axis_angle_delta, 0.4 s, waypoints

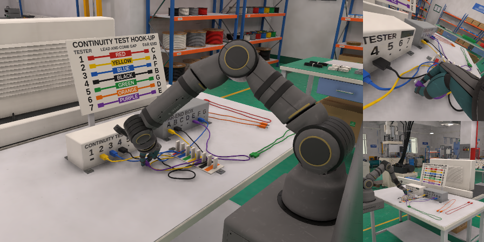R 555 81 18, 36 3 -93, 6 -100 -1, 1, tips 14 29 104, 14 48 106, 6 38 52. Base. Camera -138 669 525, 63 -68 -37, -72 -69 3

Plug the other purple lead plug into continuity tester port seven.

position: -0.1 0.0 -0.2; rotation: 0.52 0.86 0.00 0.1; gripper: 0.0; thumb: 0.3 2.2 -0.9; index: 0.4 -2.4 -1.2; middle: 0.0 0.0 0.0
base: 0.0 0.0 0.0
